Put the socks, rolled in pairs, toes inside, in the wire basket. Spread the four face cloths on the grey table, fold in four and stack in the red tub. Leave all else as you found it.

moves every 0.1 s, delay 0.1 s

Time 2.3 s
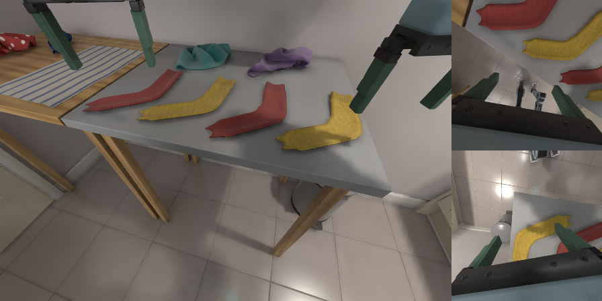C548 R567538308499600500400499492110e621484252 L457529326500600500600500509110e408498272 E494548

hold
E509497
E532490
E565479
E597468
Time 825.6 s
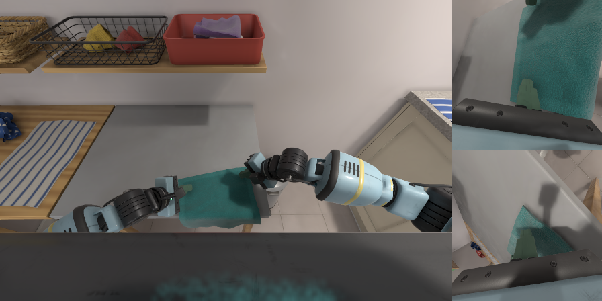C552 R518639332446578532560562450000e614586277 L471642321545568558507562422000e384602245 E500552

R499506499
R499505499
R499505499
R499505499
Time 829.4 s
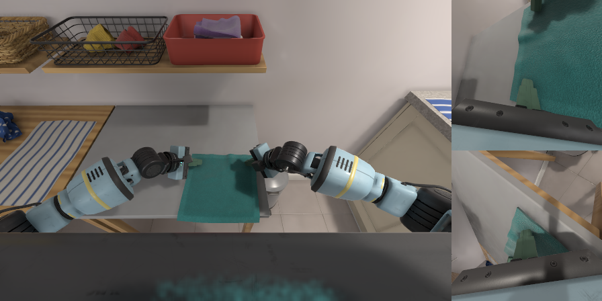C552 R525642348454578543547563438000e611589278 L478642349557568547490562422000e392596269 E500552

R501501504 L501501506
R501501502 L500501504500501500500
hold
R500501501
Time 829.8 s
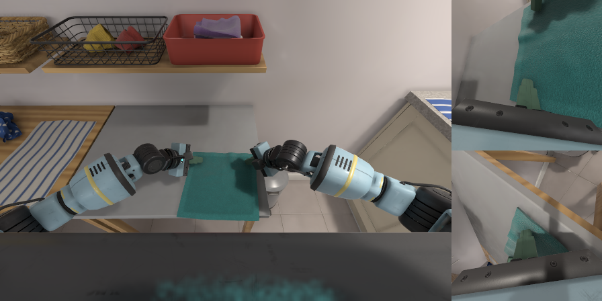C552 R526642349455577544546563437000e611589278 L478642351557568545488562422000e393595272 E500552

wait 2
R500501502 L500501501
R501501503500499499500 L500501502500499500500
R502501505500498499500 L501501503500498500500
R502502508500498500500 L502501504500497500500
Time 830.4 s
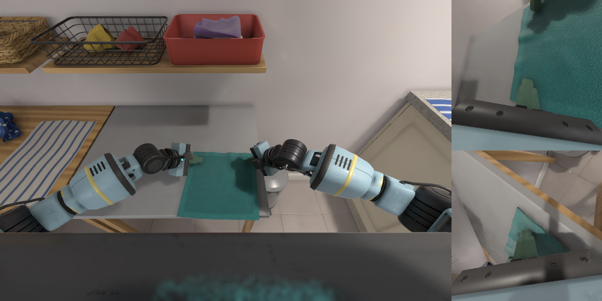C552 R526642350455578544547563438000e610589278 L479642351557568546489562422000e393595272 E500552

R503501509500498500500 L502501505500497500500
R503501509500497500500 L502501505500498500500
R503502508500497499500 L502501505500498500500
R503502508500498499500 L501501504500497500500
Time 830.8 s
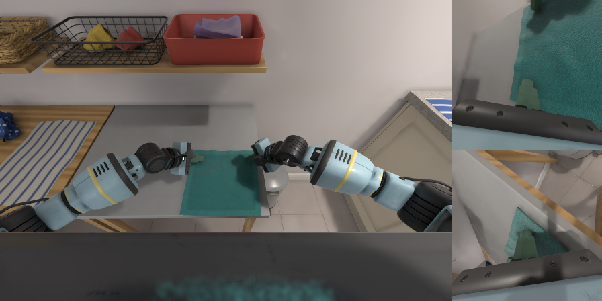C552 R527642353453577542549563440000e610587280 L479642353556568548492562422000e395596272 E500552

R502502506500498500500 L501501503
R501502504 L501501502
L501501502500499500500
hold
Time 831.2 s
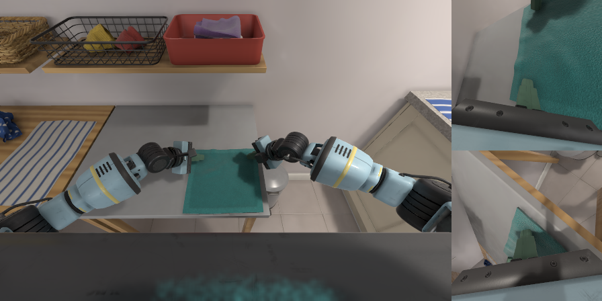C552 R528642356452577541551563441000e609586281 L480642354554568549494562422000e396597273 E500552

hold
R501499501499500499500 L500498500
R501496501 L500495500
R501493501 L500492501
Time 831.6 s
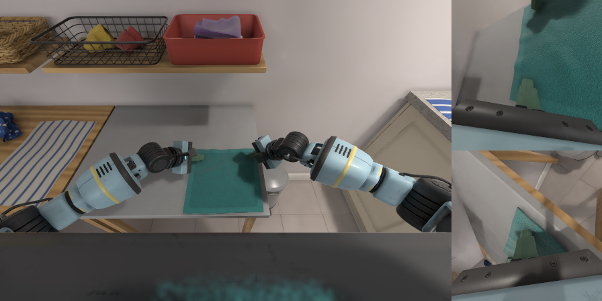C552 R528642356453578541551562441000e609586281 L480641354554568549494562422000e396597272 E500552

R502490500500500500510 L499490500500500500510
R503490497500501502508 L498490497500500500508
R503491494500503504510e510496495 L497491494501500500512
R503491489500505506500 L496491490502500499500
